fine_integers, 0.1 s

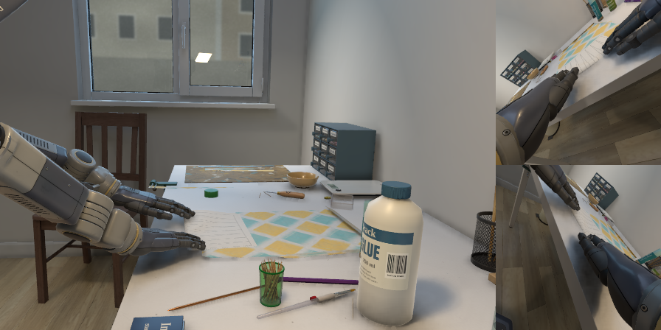R 285 -113 702, 25 1 -97, 96 9 25, 30, tips 55 104 75, 27 143 97, 5 155 100, -17 145 97, -40 123 85. L 389 47 715, 21 -18 -96, -73 62 -28, 29, tips 56 -104 74, 27 -143 97, 5 -153 102, -18 -145 97, -40 -125 83. Camera -161 -682 1071, 77 61 -20, 63 -78 2
28457,-11328,70173,19928,21803,2668,3049,5501,10367,7466,2701,14332,9651,485,15500,9971,-1726,14522,9737,-3974,12305,8466,38945,4733,71493,-12635,27182,-3891,2941,5572,-10377,7416,2679,-14315,9710,458,-15321,10150,-1768,-14452,9744,-3980,-12464,8334

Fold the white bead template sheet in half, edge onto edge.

28372,-11391,70016,19991,21829,2603,2896,5500,10366,7469,2714,14289,9697,385,15200,10371,-1735,14494,9771,-3987,12289,8427,38892,4689,69861,-12626,27189,-3861,2930,5563,-10422,7496,2679,-14225,9807,454,-15335,10238,-1780,-14429,9759,-3978,-12394,8362
